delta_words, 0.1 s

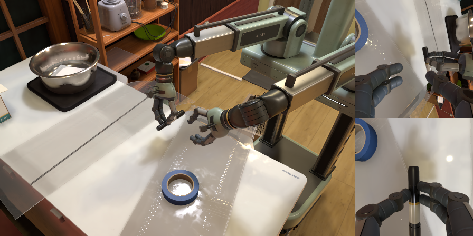R -44 766 817, 1 92 -39, -73 28 63, 9, tips 0 -13 144, 12 13 146, -12 14 147. L 52 698 703, -61 67 43, -28 -68 68, 36, tips 0 27 146, 12 -25 147, -12 -25 147. Camera 1706, 0 68 74, 100 0 0

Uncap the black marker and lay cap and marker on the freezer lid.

R up 28 near 45 tipnear 10 cw 2 tipright 7 close 9t500527485i500478489m500476488 L right 1 up 4 away 14 tipaway 5 ccw 2 tipright 2 open 1t500500500i500500500m500500500
